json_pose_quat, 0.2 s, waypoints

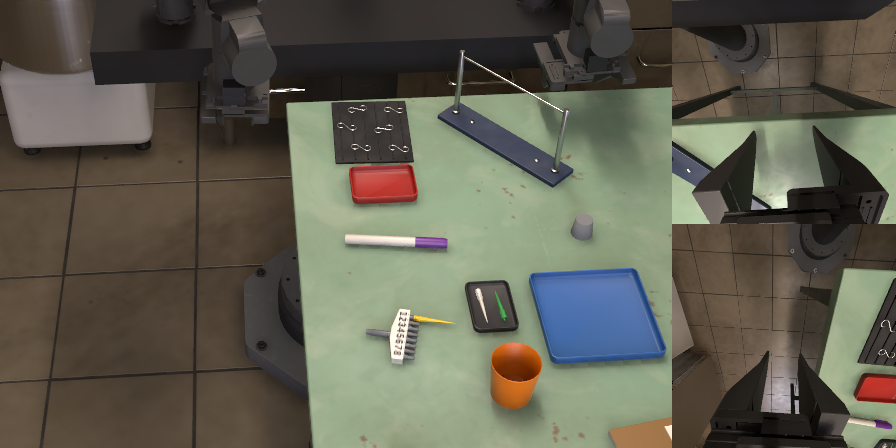R 410 -202 62, 5 -3 -100, 5 100 -3, 39. L 308 299 31, -4 2 -100, -5 100 3, 75. Camera 1648 -173 1043, -72 6 -69, 8 100 1
{"right": {"position": [0.410, -0.202, 0.062], "rotation": [0.025, 0.022, 0.999, -0.016], "gripper": 0.039}, "left": {"position": [0.308, 0.299, 0.031], "rotation": [0.018, 0.027, -0.999, -0.012], "gripper": 0.075}}

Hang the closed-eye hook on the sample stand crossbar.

{"right": {"position": [0.415, -0.155, 0.065], "rotation": [0.030, 0.040, 0.999, -0.016]}}
